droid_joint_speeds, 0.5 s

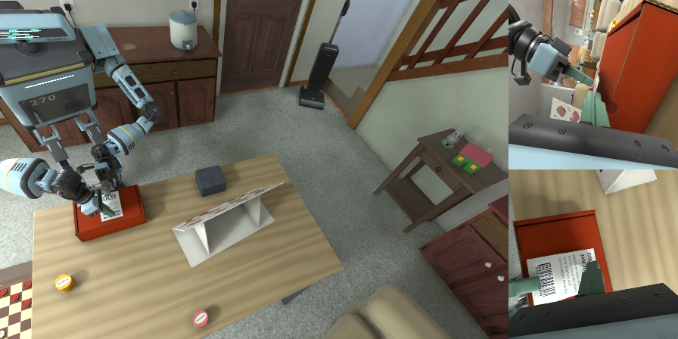R joints 109 19 -88 64 84 -60 -29, 688 -73 101, 31 32 -90, 93 -31 21, 0. L joints 78 17 -87 96 -36 -60 3, 594 -43 94, 94 -33 -7, -6 2 -100, 0. Torso joints 404. Base. Camera 1316 -117 1075, -36 52 -78, 68 72 17

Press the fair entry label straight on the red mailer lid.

[-0.06, -0.02, 0.00, -0.04, -0.03, 0.05, -0.02, 1.00, 0.00, 0.00, 0.00, -0.01, 0.00, 0.01, 0.00, 1.00, -0.001, 0.000, 0.000, 0.000]
